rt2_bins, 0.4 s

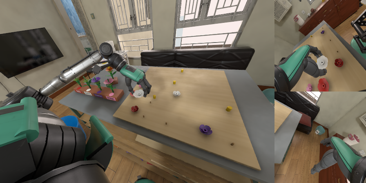R 482 -323 1135, 0 0 -100, 100 0 0, 96, tips 15 -12 123, 21 106 124, 4 106 125, -13 107 122, -28 104 102. L 379 322 937, 3 -6 -100, -35 93 -6, 49, tips 15 -14 125, 24 -78 126, 6 -78 125, -10 -41 62, -22 -40 56. Base. Head 45 30. Camera 167 64 1214, 48 61 -62, 69 -71 -16

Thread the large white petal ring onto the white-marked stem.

0 128 128 128 128 128 128 0 128 128 128 128 128 128 128 128 128 128 128 128 128 128 128 109 191 158 127 128 185 162 128 128 128 128 128 128 128 128 128 128 128 128 128 128 128 128 128 128 128 128
